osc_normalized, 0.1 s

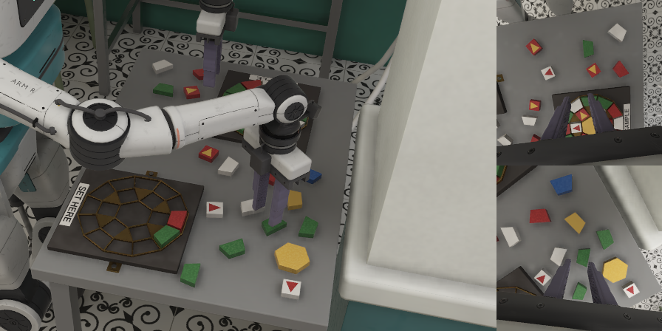R 597 -145 897, -1 0 -100, 74 -67 -1, 37. L 424 165 950, 0 0 -100, 0 100 0, 37. Base. Camera 655 -1116 1896, -8 73 -68, 98 18 8

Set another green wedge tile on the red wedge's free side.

[0.014, 0.006, -0.011, 0.004, -0.002, -0.004, 0.42, 0.000, 0.000, 0.000, 0.000, 0.000, 0.000, 0.42, 0.000, 0.000, 0.000]
